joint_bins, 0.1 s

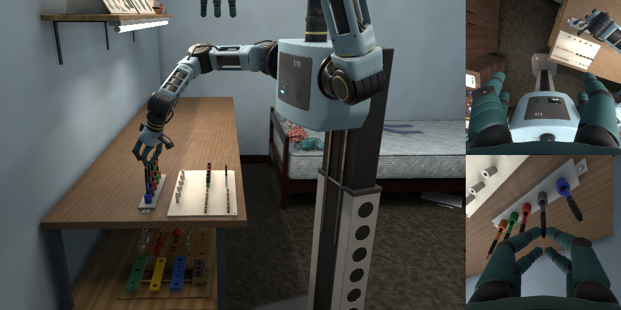R joints 91 47 -113 99 -117 75 -158, 527 -278 141, 25 -30 -92, 77 63 1, 5, tips 18 -10 132, 19 11 132, -19 10 131, -19 -9 131. L joints 162 6 -120 68 -19 107 -37, 348 17 620, 0 0 -100, 0 -100 0, 112, tips 19 66 131, 19 -66 131, -19 -66 131, -19 66 131. Torso joints 789. Base. Camera 635 983 614, -30 -89 -35, -95 32 0

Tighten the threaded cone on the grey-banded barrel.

128 128 128 128 128 128 128 10 128 128 128 128 127 128 128 128 128 128 128 128 128 128 128 128 128 128 128 255 128 128 128 128 128 128 128 128 128 128 128 128 128 128 128 128
